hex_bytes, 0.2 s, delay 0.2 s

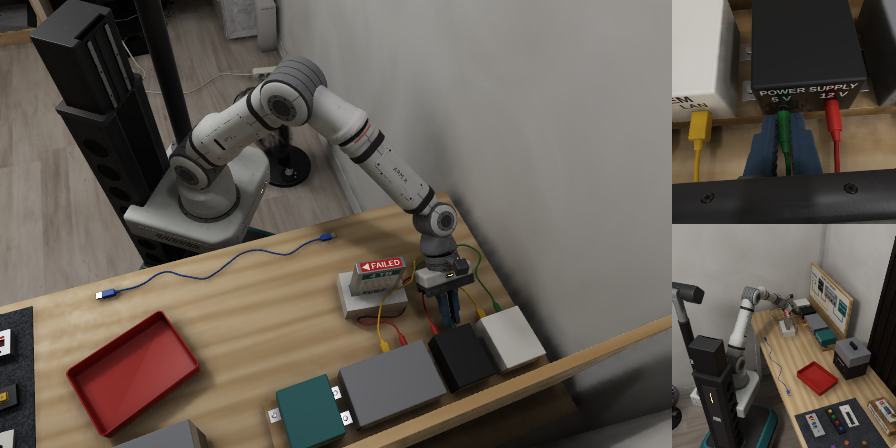R 326 888 352, 27 69 -68, -93 1 -36, 10. Base. Camera 940, 7 84 54, 100 -9 0

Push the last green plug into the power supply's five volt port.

82880B82B800800800FFB800800800
